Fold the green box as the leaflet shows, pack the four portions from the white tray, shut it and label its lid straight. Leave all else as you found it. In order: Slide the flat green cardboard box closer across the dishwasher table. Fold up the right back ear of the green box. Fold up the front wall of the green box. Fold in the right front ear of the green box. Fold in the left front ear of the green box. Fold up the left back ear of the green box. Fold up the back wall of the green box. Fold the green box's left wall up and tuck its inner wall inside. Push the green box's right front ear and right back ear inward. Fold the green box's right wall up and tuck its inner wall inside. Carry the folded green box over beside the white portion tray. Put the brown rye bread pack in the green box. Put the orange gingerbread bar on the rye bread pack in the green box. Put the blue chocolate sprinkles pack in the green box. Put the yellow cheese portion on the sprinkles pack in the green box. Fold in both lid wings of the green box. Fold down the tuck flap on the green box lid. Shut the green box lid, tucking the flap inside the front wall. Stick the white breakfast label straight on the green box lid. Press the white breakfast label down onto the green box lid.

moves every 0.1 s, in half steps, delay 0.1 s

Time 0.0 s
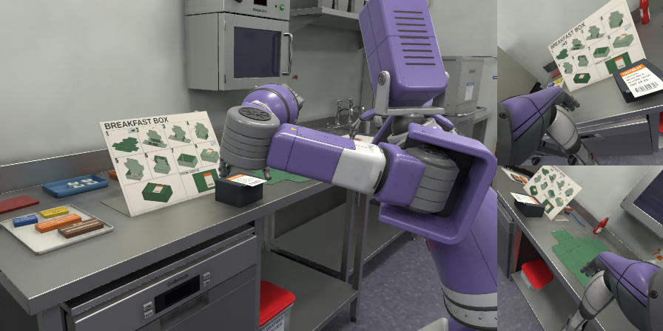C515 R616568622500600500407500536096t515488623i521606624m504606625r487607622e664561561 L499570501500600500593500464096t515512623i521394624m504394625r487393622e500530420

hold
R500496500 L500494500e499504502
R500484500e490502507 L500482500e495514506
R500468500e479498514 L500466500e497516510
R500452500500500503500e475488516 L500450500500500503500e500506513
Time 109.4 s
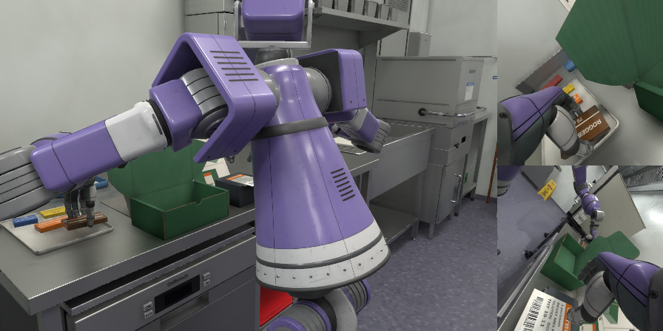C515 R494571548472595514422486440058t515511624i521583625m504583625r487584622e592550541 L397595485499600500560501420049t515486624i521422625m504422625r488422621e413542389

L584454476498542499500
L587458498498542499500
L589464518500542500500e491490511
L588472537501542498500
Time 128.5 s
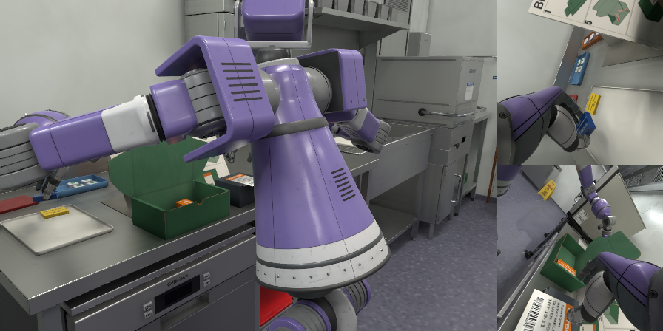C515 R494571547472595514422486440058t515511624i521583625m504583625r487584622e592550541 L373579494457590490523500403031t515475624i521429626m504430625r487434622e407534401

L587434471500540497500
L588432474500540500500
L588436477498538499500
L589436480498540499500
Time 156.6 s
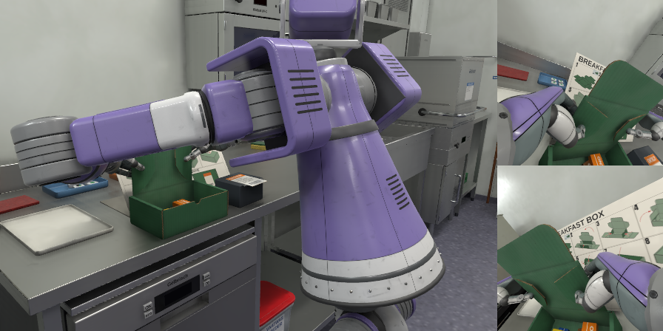C515 R452569539442550435426502568003t514543620i521560623m504561623r488563622e573550548 L426569510559550563574498433002t514457619i520441623m504439623r488438622e427531391

R489500491t504513495m500495499r500497500 L507500513t504488496i500512496m500505499r500503500
Rt504514494i500488496m501495498r500496498 Lt504486495i500513496
Rt505515494i499487495m501494498r500496498 L508500506t505485495r500503500
R496500489t505514495 L509500504r500505498
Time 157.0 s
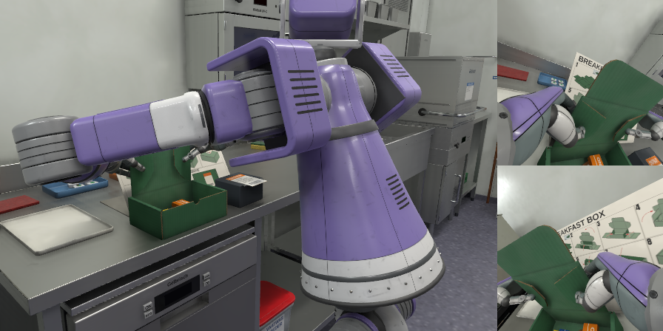C515 R451569539442550436427502568003t513542620i521559624m504560624r487560622e572551548 L426569511559550563574498433002t513459621i520442624m504441623r488440622e427531392

R497500490t505513495i500488496r500498499 L509500504t505487495i500511496
R499500492t504509497i500492497m500497499 L510500503t504491497i500508497m500503499r500504499
R499500492t501503499i500497499m500499499r500499500 Lt501497499i500502499m500501500r500501500
R500500493t499500500i499500500m500501500r500500501 L509500502t500500499i500499500m500499500r500499500
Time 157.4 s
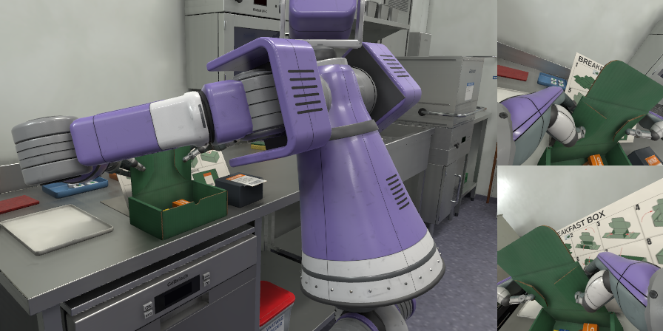C515 R452569539442550436426502568003t513542621i521559624m504560624r487560621e572551548 L426569511559550563574498433003t513459621i521442624m504441624r487441622e427531392

R502500494t500499500i500501500m500501500r500501500 L506500499t500501500i500499500r500498500
R507500498t500501499 L500500493t501499500r500499500
R512500501t501500500m500501500r500501499 L497502488t501500500m500499500r500499500
R514500505t501499500i500502500m500502500r500503500 L497502485t501501500i500498500m500497500r501497500
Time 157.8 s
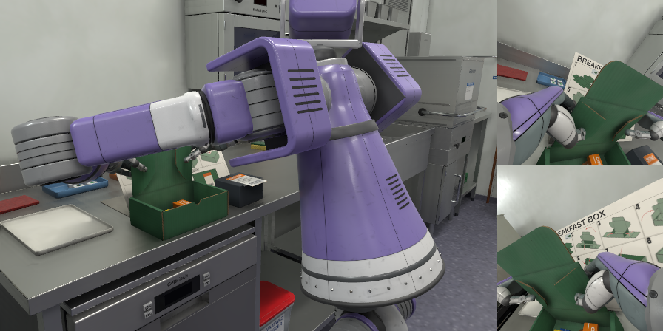C515 R453569538442550435426502567008t513539621i521561624m504562624r487562621e573550548 L427569510559550563574498432008t513462622i521440624m504439624r487439623e428531391

R517500511t501489501i500509500m500509500r501507500 L495500481t501510500i500490500m500490500r500492499
R519500515t501491501i500506500m500505500 L490498477t501508501i500494500m500494500r501493499
R525500519502500497500t502485502i500511501m500509501r500508500 L483498472499500502500t502514502i500489501m500491501r501489498
R531498526504500495500t502488502i500504501m500503501r500504500 L477498465496500502500t503512502i500495501m500497501r500494499
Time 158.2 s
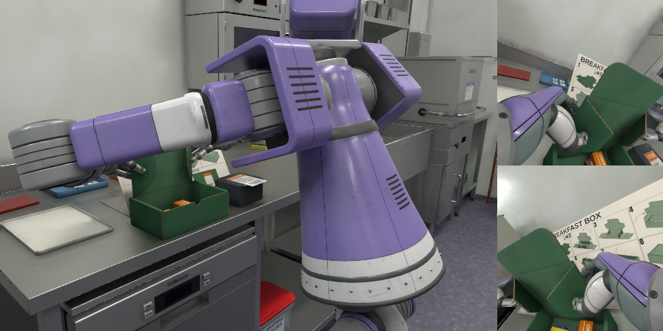C515 R456569540442550435426502567024t514529623i521568624m504568624r488568622e576549548 L425569506559550563574498432024t513471623i521432625m504431624r488432622e428531388

R544492541505500496500t502487502i500505501m500505501r500505500 L464494455495500504500t502513501i500494500m500495501r500495500
R551484549505500496500t500498500i500498500m500499500r500501500 L456490446496502505500t500502500i500501500m500501500r499501501
R545454527515502494500t500503500i500498500m500499500r500499500 L476492452497510513500t499497500m500501500
R534424496526504492500t500506500i500497500m500497500r500497500 L505500464499520522500m500502500r500502500
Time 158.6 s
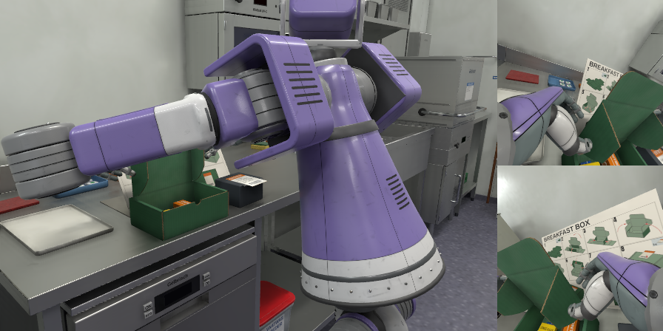C515 R465567548444554438426502568039t515519624i521572625m504572625r488573622e583545549 L418568497558554561573498432040t515482624i521427625m504428625r487426622e430532381

R519406472534506491500t500504500m500499500r500496500 L522504474499526527500t500495500i500504500m500503500r500504500
R508406460534506491500t500511498i500494499m500497499 L524506475499528527500t500497500i500502500m500501500r500504500
R490408450533506490500t500501500i500499500m499500500 L523504477499528527500t501489498i500507499m500503499
R478408443536506490500t500508499i500495499m500497500 L524506478498528529500t500498500i500502500m500502500
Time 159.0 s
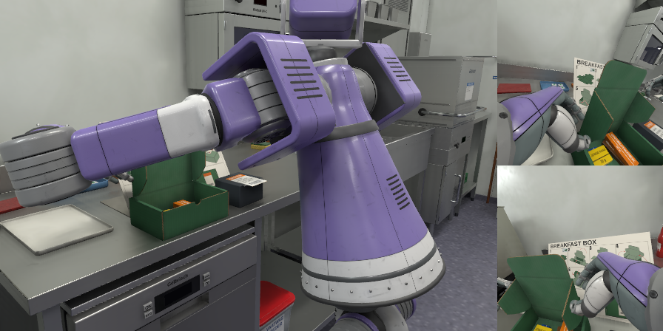C515 R469549543446570454429491570027t515527624i521568625m504569625r488569622e587536551 L422569490557565550559510420031t515476624i521431625m504430625r487431622e432532377

R462414438536506490500t500498501i500501501m500499501e400474522 L524506478498528529500t501493499i500505499m500503500
R450424437536506490500t500504500i500497500m500499500 L523506480499526527500t500503501i500499501m500500501e502492491
R436434436536504490500t500496500i500502500 L525506481499528527500t500496500i500502500m500501500
R423448439536504490500t500497500i500501500 L523506483499528527500t499504501i500498500m500499500
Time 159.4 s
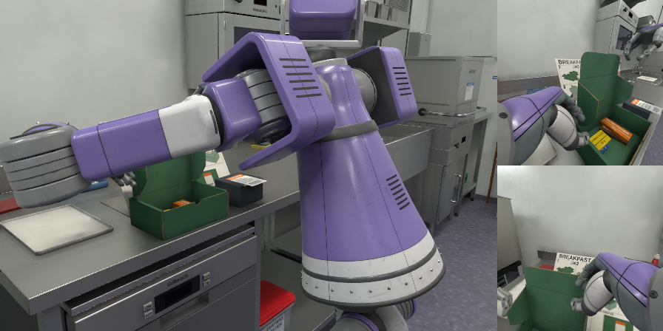C515 R460533531450583476431478569024t515529624i521566625m504568625r488569622e568531555 L427571486551576539539520410023t516471624i521434625m504433625r487432622e433532375

R414468444536506490500 L525508484498528526500i500498500
R411484452534506491500 L525508484498526526500
R412506460532506492500 L524506485499526527500
R417518467529504492500e407478457 L525508487498528529500
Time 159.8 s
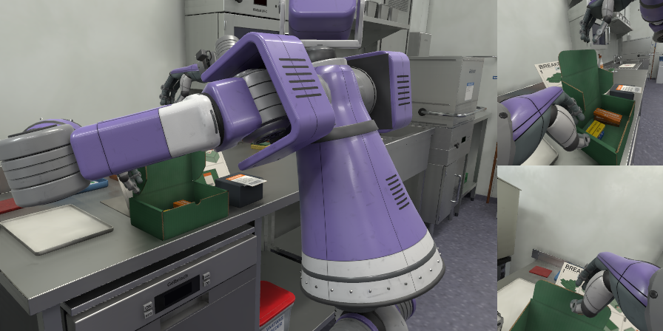C515 R443527522456590499432467565028t515526624i521568625m504568625r488569622e538523551 L431573482542586530517525405027t515474624i521432625m504432625r487432622e433531374

R447518480518502496500e446486471 L523508490498526529500
L524510491498528529500
L525508494499528527500
L525510497499528527500
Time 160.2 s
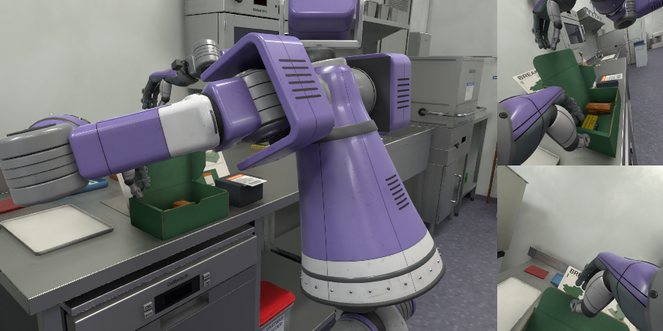C515 R434529519459590510432462562028t515526624i521568626m504568625r488569622e526520545 L435575479529593522493525403028t515474624i521432625m504432625r487432622e433531374

L522510497499526527500
L521512499499526527500
L519512502499526527500
L519514505498526526500
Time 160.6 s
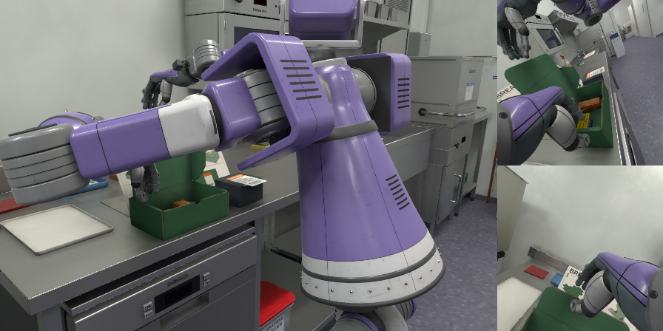C515 R434529519458590509432462562028t515526624i521568626m504568625r488569622e526520545 L439577478514597518470521407028t515474624i521432625m504432625r487432622e433531375

L518514506497528528500
L515514507498528529500e491498521
L514516508499526527500
L513518510499526527500
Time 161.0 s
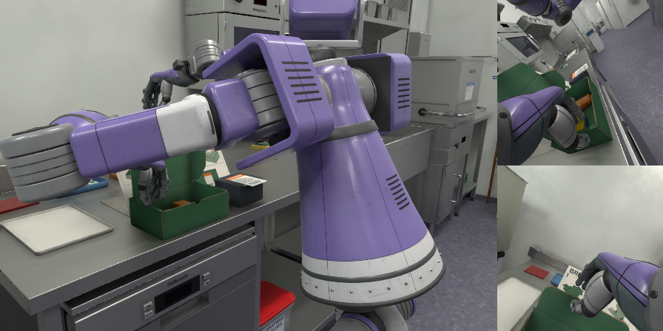C515 R434529519458590509432462562028t515526624i521568626m504568625r488569622e526520545 L442580480497599516449512415028t515474624i521432625m504432625r487432622e431532379

L512520514499526527500
L508518516499526527500
L504512511498516516500
hold
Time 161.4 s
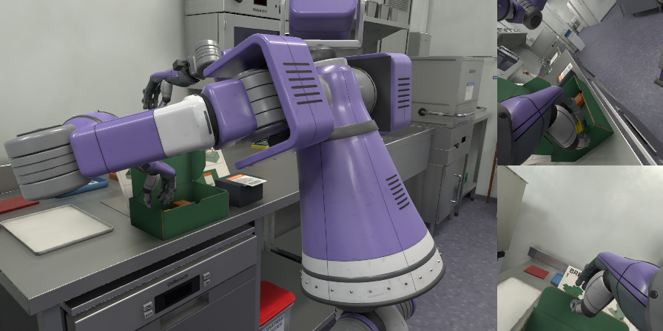C515 R434530519458590509432462562028t515526624i521568626m504568625r488569622e526520545 L444584482482597517433501426028t515474624i521432625m504432625r487432622e430533384

L498500499500500500500
hold
hold
R496520502502502501500t500502500i500498500m500498500r500498500 L496520502t500498500i500502500m500502500r500502500
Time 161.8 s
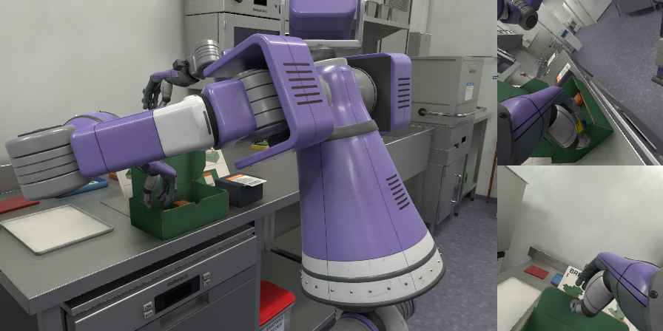C515 R434529519458590509432462562028t515526624i521568626m504568625r488569622e526520545 L444584482481597517433500426028t515474624i521432625m504432625r487432622e430533385

R495538504t500504500i500497500m500499500r500497500 L494542505500502500500t501495499m500501500r500503500
R492548504503502502500t500501500m500498500r500498500 L491554506t500498500m500501500
R494542505t500503499i500497499r500498500 L491546506t500495499i500503499m500501500
R498528503t501512497i500492498m500496499 L495530504t501488497i500507498m500504499
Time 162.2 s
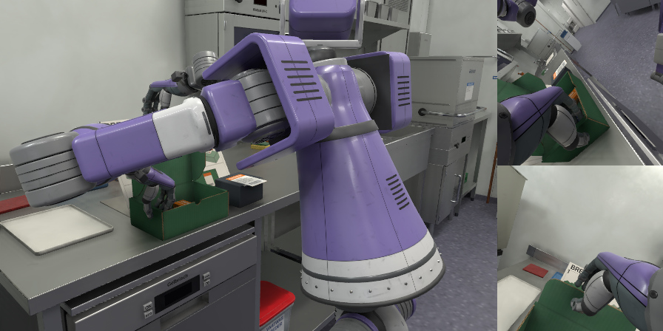C515 R433537520457590512433460562023t515528624i521565625m504567625r488566622e527524545 L442592483481597517432500427023t515471624i521434625m504433625r487434622e430536386

R500512500502500501500t500501500i500499500m501500500 Lt500499500i500501500m501500500
Rt500506499i500496499m500498499 Lt501495499i500503500m500502500
Rt499495502i500502501m500499501r500498500 Lt499505502i500498501r500503500
Rt500500502i500497501m500496501r500495500 Lt500500502i500503501m500504501r500505500
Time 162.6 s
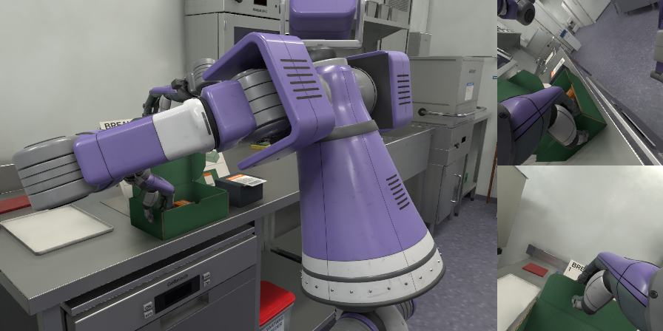C515 R433539520457589512433459562014t515534623i521561624m504565624r488565622e527526545 L442595484481597518432500427014t516465623i521438625m504435625r487435622e430538387

Rt500500501 Lt499500501m500504500r500506500
Rt500504500i500496500m500495500r500495500 Lt500496500i500504500m500505500r500506500
Rt500505500i500494500m500494500r500495500 Lt500495500i500506500m500505500r500506500
Ri500494500r500495500 Li500506500m500505500r500506500
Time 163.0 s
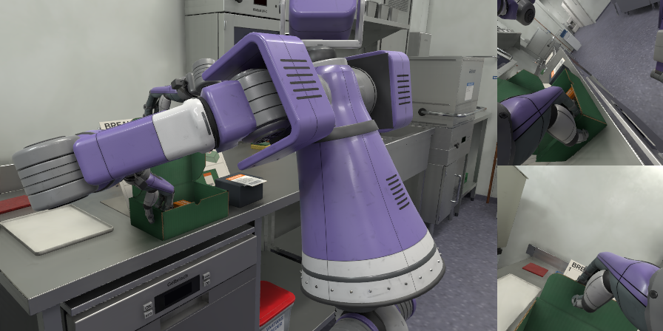C515 R433539520457589512433459562010t515534624i521558625m504560625r488559622e527526545 L442595484481597518432500427010t515465624i521440626m504440625r487441622e430538387

Rt500504500i500494500m500495500r500495500 Lt500501500i500506500m500505500r500501499
Rm500494500r500495500 Lt500497499i500503499m500501500r501502499
Rt500501499m500497499r500495500 Lt501485495i499508497m500502498r501503499
Rt501512496i499492497m500498498r500494500 Lt503474490i499512494m500505497r501503499
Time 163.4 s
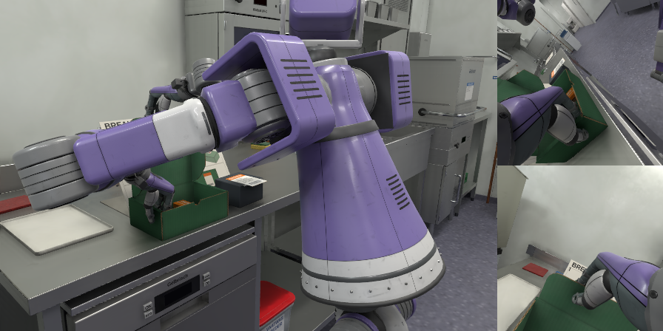C515 R433539520457589512433459562003t515536625i521554626m504553626r488553622e527526545 L442595484481597518432500427008t515466625i521444626m504443626r487443622e430538387

Rt502522491i499486494m500497497 Lt504470486i499516493m501507496r500504498
Rt503529487i499483492m500495497r501496498 Lt504471487r500505498
R500500503500500503500i499485493r501494497 Lm501507497r500504498
R496504505510500513500 L500502500i498517493
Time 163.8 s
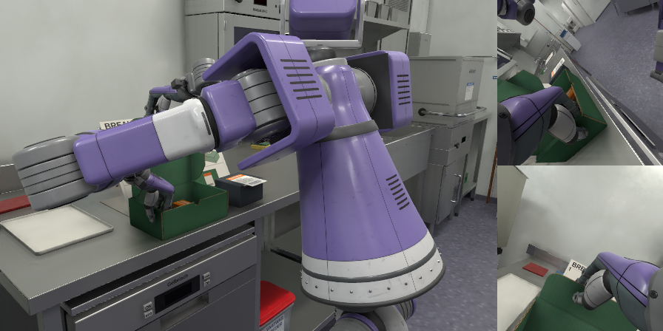C515 R433539520457589512433459562000t516538624i525551625m504552624r488551622e527526545 L442595484481597518432500427004t515463624i522444626m505443625r487444622e430538387

R492508507520500523500r501495498 L500506500
R492516507525500527500i494485493e513524503
R495524504525500527500r501495497e513530503
R496534502527500528500e513538500
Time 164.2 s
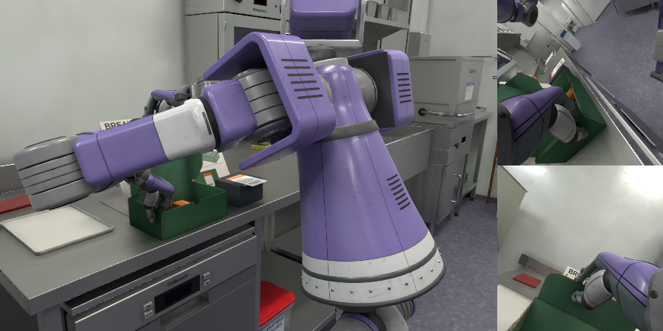C515 R432540521444580523440442556000t518538624i527551625m504551624r488550622e529530546 L442595484481597518432500427004t515462624i519444626m504443625r487444621e430538387

R498544499527500528500t500527488i492484492e514546495
R502550497527500528500e513550493
R506552495523500525500t500519492i493484492r501494497e513550490
R510546493515500517500t501505498i502494498m500497499r501497499e509540492
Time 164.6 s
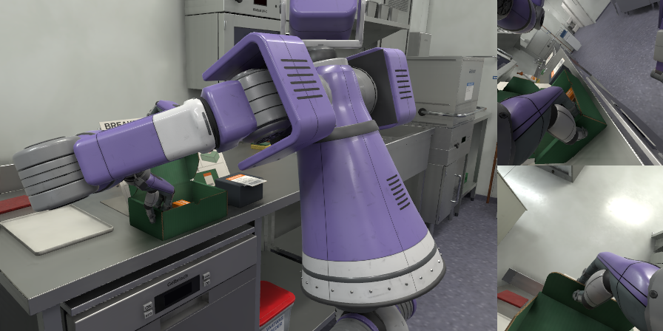C515 R431545521430561536454422543000t516541623i520553626m504554625r487553623e532537545 L442595484481597518432500427004t515462624i519444626m504443625r487444621e430538387

R513536490508500509500t502498501i505499500m500499500r500499500e506526492
R513528487t501499500i502502500m500501500r500501500
R513528487502500501500t500501500i501501500m500500499r500499500
R514530485502500504500t500501499i501501499m500500499r500500499
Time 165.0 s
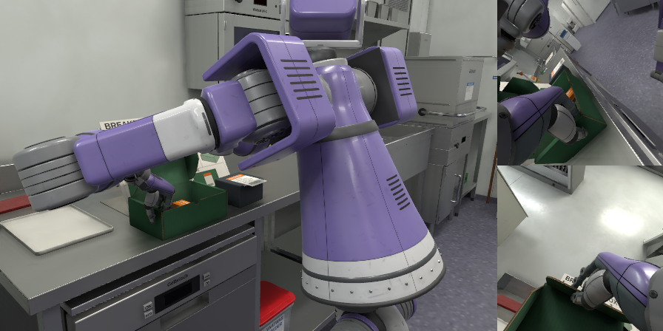C515 R434550519426554540459417538002t518537624i528553626m504554624r487554623e533543544 L442595484481597518432500427004t515462624i519444626m504443625r487444621e430538387

R515532484502500504500t499499499i499505500m500502500r500504500
R515538484503500502500t499493499i499512500m501508500r500510498
R514536485500500500500t498497500i496509500m501503500r501506499
R514514485492500491500t498491500i497507500m501506499r501508498
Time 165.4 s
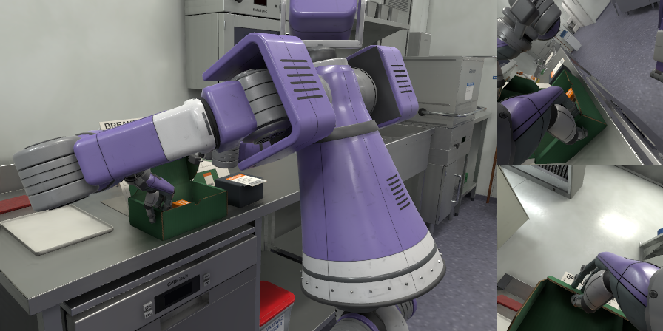C515 R438556515425550542462414535018t516531624i526563625m504565626r487564622e535548542 L442595484481597518432500427004t515463624i519444626m504443625r487444621e430538387

R514484485483500482500t499495500i497502500r501505498e494482505 Lt503479492i501513495m500505498r501502499
R513464487478500476500t499491500i497507500m501508499r501508499e488468509 Lt501493498i500505499m500502500r500501500
R511458489475500473500t500498500i497503500m500504499r500502500e484464508 L500502500t500501500i499500500m500499500r500499500
R509458492473500472500t500493500i499508500m500508500r500505501e482464507 L502482497t500501500i499499500m500499500
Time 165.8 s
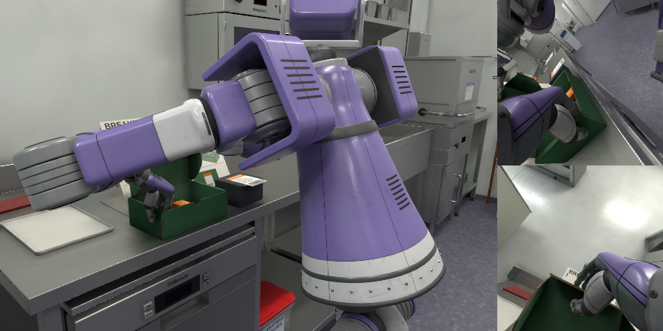C515 R441551512433566534451426546032t515524624i522569625m505572625r488571621e533544543 L442595484481597518432500427006t515464625i520443626m504443625r487443622e430538387

R504458495476500472500t500497501i499505500m499501501r499502501 L505458494t500499500i500501500m500500499r500501500
R503458500479498469500t500494500i499508500m500504501r500506501 L508440493t500499499i500500499r500500499
R503466502483496467500t500497500i499503500m500501500r500503500 L507440488t500502499i500497499m500497499r500496500e497468488
R504472505484494465500t500495500i500505500m500505500r500506500 L497446470t500509499i500489498m500490500r500490500
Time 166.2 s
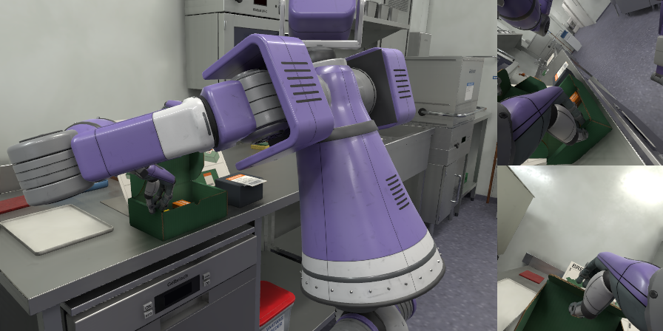C515 R442545511447581523438444555041t515519624i521575625m504575625r488575622e530538544 L443586482481597518432500427007t515465624i519442626m504442625r487443621e430535385

R500472507484494465500t500498500i500501500m500501500r500502500 L487456455t500510500i501489500r500489501
R496476509484494465500t500494500i500505500m500505500r500506500 L488476463i501493500r500493500
R491478511486494466500t500498500i500502500m500502500r500502500
R488484516485494463500t500495500i500505500m500505500r500505500 Li501500500
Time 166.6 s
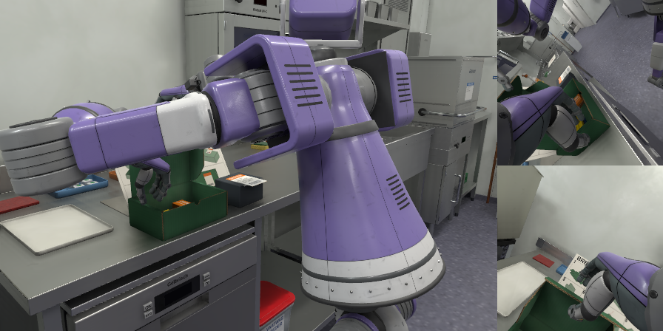C515 R443539513470595510424470557051t515514624i521580625m504580625r488581622e526528544 L441579475481597518432500427027t515474624i520432625m504432625r487432621e431529378

R483486519485494463500e476460492
R480494520486494466500t500497500
R477498523486494466500
R475508526486494466500
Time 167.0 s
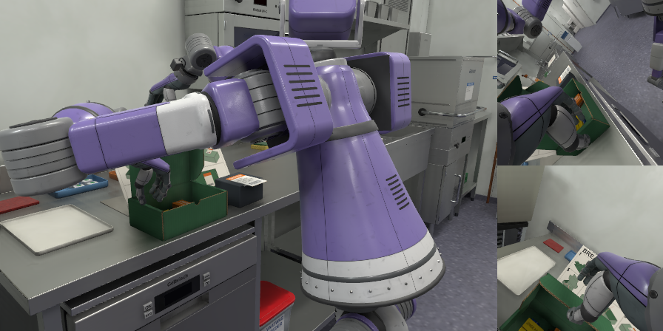C515 R440538516492600500417493556057t515511624i521583625m504583625r488583622e522523543 L441579476481597518432500427027t515475624i521432625m504432625r487432621e431529378

R474518528486494466500
R471530528486494466500e468474473
R472534527487494467500e469468474
R483522519492496481500e481476483
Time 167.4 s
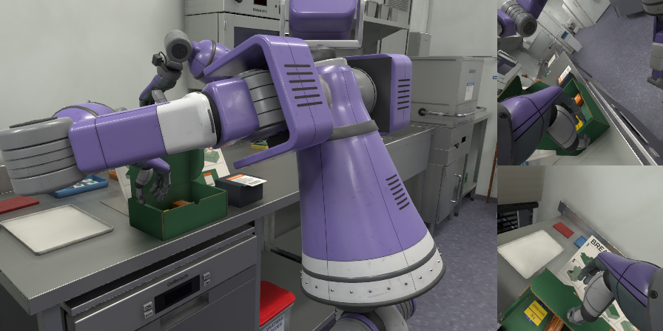C515 R436542521516598489416520551057t515511624i521583625m504583625r488583622e516518538 L441579476481597518432500427028t515475624i521432625m504432625r487432621e431529378

R493512510
R500498503500500500500
hold
hold
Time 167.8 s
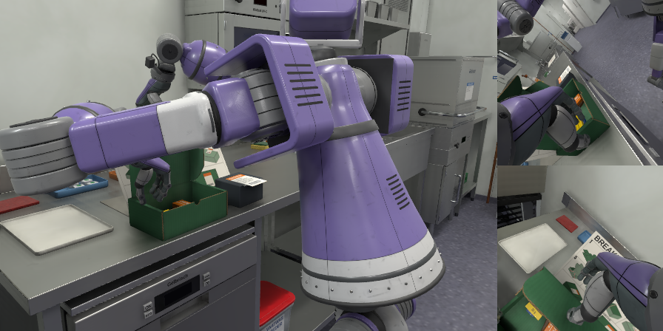C515 R435544523523596486417527549057t515511624i521583625m504583625r488583622e513515536 L441579476481597518432500427028t515475624i521432625m504432625r487432621e431529378

R503510492 L485500486498498499500t500499500i500501500m500501500r500501500
R511520483500498500500 L470500477498496496500t501498500m499500500r500503500
R530534467 L449506484495492494500t500499500m500501500r500502500
R547542455500498497500 L432510503493490492500t500498500m500500501r500503500
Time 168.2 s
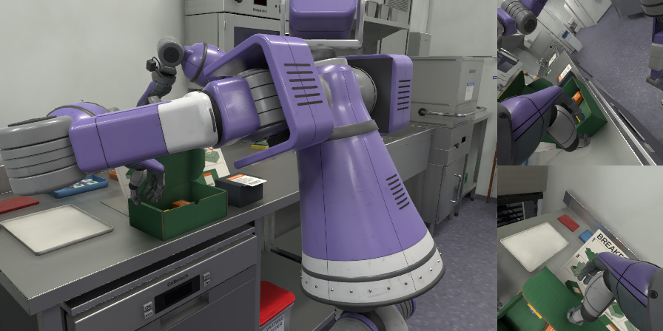C515 R436546520523596487417526549057t515511624i521583625m504583625r488583622e514516536 L437579473483597516433501425026t515473624i521433625m504433625r487434621e432529376

R556550450500500500500t501500500 L415514528490486490500m500500501
R555550451502500504500 L408516548491484488500t500497500i500504500m500504500
R550548458507500513500 L410516565490484487500t500499500i500501500m500501499
R542544464513500523500 L416516574490484487500i500501500m500503499e479510607
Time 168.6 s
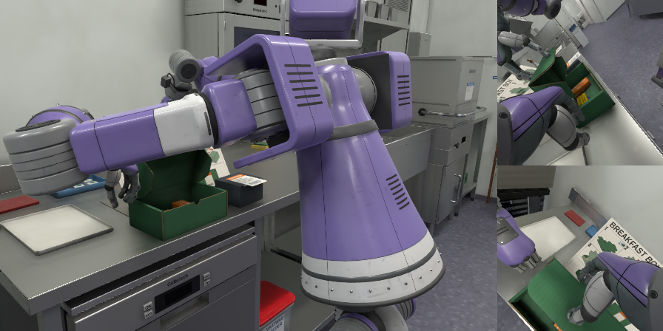C515 R447556510521597488416524549057t515511624i521583625m504583625r488583622e519525540 L420582479489599509441501419022t515471624i521435625m504435625r487436621e429531385

R536540470517500531500e539532522 L432516582490484490500t500499500m500501500
R532540474519500535500 L449518590490486493500i500501500
R528538476519500535500 L475516592492488494500t500501500i500499500m500499500
R526540479517500533500i500499500 L496514588495490494500t500498500i500501500m500500499
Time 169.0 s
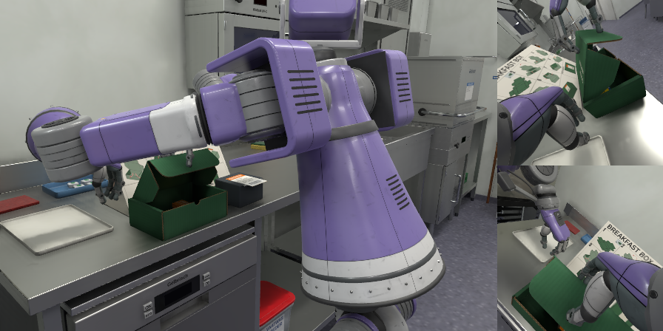C515 R453564505499600501414499550059t515510624i521584625m504583625r488583622e527532544 L408585496497600501449499414020t515471624i521435625m504436625r487436621e426533408

R514526488511500521500 L515512569501494496500t500499500i500501500m500501500
R504512495t501502500 L527512556506498495500t500498500i500501500m500501500
R497504500502500501500 L542516550514500491500
L554520554521500486500t500499500i500501500
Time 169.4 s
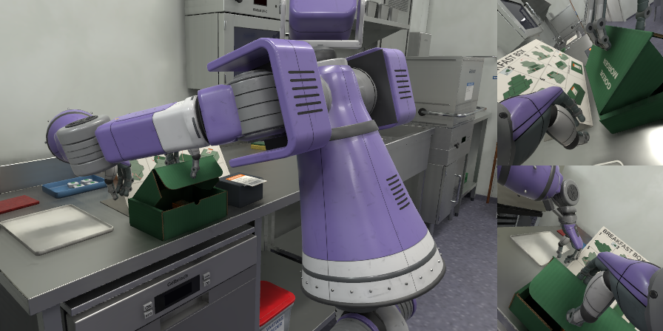C515 R456568503486599508415484550059t515509624i521583625m504583625r488583622e531537545 L413588511503600504453505412018t515469624i521436625m504436625r487436621e429537424

R499502502t501503500i500499500 L563522556525502484500i500501500e516536509
L565520557527502485500t500499500
Ri500498500 L565522557527502485500t500499500
Rt501503500 L561524552525502484500t500501500
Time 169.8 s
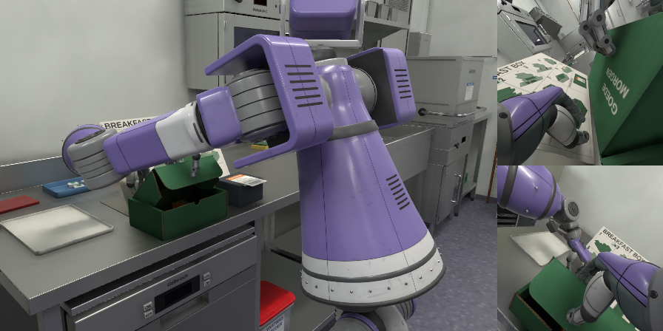C515 R456568503486599508415484550059t515510624i521583625m504583625r488583622e531537545 L425592522513597519453523415017t515468624i521437625m504437625r487436621e432542426

L545518530516500489500
R496504502t501504500i501498500 L534512506509500494500
R492522507502500504500
R487540510505500506500 L504502495
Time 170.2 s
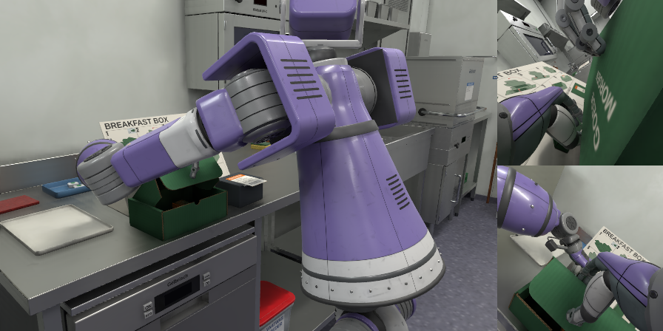C515 R455568503486599508415484550059t515510624i521583625m504583625r488583622e531537545 L435595527520594528454534418018t515469624i521437625m504437625r487436621e435550427

R489544511506500509500
R492538507506500509500
R505542496507500513500t501505500i499499500
R514546488509500517500e516532495 Lt500500501m500500501
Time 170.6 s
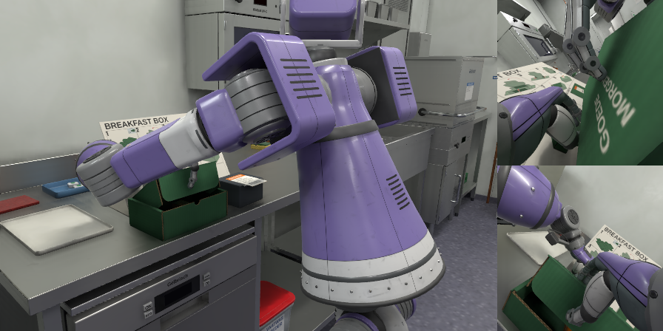C515 R454576504480597511416477549059t515509624i522583625m504583625r488583622e533542544 L435595527520594528454534418018t515469624i521437625m504437625r487436621e435550426

R513534490507500513500t501506500 L500502500
hold
Rt500507500 Lt501500500
R499504502t499506500m500499500r500496500
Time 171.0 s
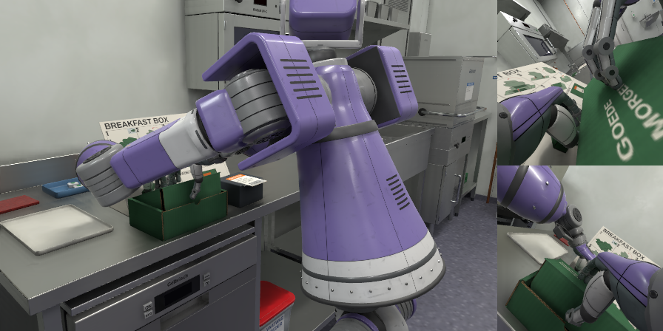C515 R456581502472595516418468548061t516509624i521584625m504585625r488583622e536546544 L435595527520594528454534418018t514470625i521437625m504436626r487436621e435550426

R499504502500500497500t499504500i500498500 Lt502500500
R502504501494500488500t500501500i500499500r500499500
R503504500488498476500t500499500i500501500m500501500r500504500
R504504498485498471500t500499500i500501500m500501500r500505500
